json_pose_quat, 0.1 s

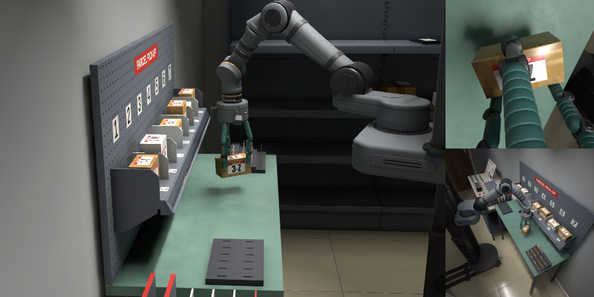R 599 -87 112, -2 -3 -100, -19 -98 3, 78. Camera -175 1602 706, 42 -86 -29, -90 -43 -1
{"arm": {"position": [0.599, -0.087, 0.112], "rotation": [0.015, 0.995, -0.097, -0.007], "gripper": 0.078}}

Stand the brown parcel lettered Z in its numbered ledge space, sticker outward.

{"arm": {"position": [0.587, -0.038, 0.155], "rotation": [0.005, 0.999, -0.007, -0.043], "gripper": 0.074}}
